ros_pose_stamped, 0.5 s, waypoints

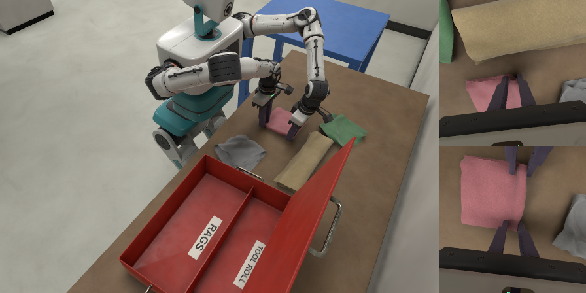R 333 33 15, 5 1 -100, -5 -100 -1, 26. L 461 27 16, -18 2 -98, -4 -100 -2, 24. Base. Camera 705 -803 904, -38 53 -76, 81 59 1
right_pose: {position: {x: 0.3334, y: 0.0331, z: 0.0147}, orientation: {x: -0.999, y: 0.027, z: -0.025, w: 0.007}}
right_gripper: {position: 0.0260}
left_pose: {position: {x: 0.4609, y: 0.0274, z: 0.0163}, orientation: {x: -0.996, y: 0.021, z: 0.089, w: 0.010}}
left_gripper: {position: 0.0236}
base: {forward: 0.0000, left: 0.0000, turn_left: 0.000}

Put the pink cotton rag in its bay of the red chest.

right_pose: {position: {x: 0.3343, y: 0.0432, z: 0.0137}, orientation: {x: -0.999, y: 0.028, z: -0.022, w: 0.007}}
right_gripper: {position: 0.0059}
left_pose: {position: {x: 0.4612, y: 0.0379, z: 0.0143}, orientation: {x: -0.995, y: 0.021, z: 0.092, w: 0.008}}
left_gripper: {position: 0.0069}
base: {forward: -0.0001, left: 0.0001, turn_left: 0.000}
